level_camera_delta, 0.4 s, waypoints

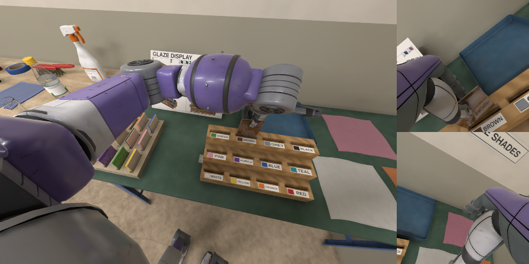R 456 2 170, 0 100 0, 47 0 88, 96, tips 15 -12 123, 21 106 124, 4 106 125, -13 107 122. L 184 334 303, 1 100 1, -26 2 -97, 2, tips 15 -37 124, 19 -55 125, 4 -53 125, -13 -51 122. Base. Head 28 52. Camera 543, 0 79 62, 100 0 0

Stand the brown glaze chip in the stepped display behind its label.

R500500500 L500510500502508498498t498480492i501515493m501505498r500502499 B500500500 E499500
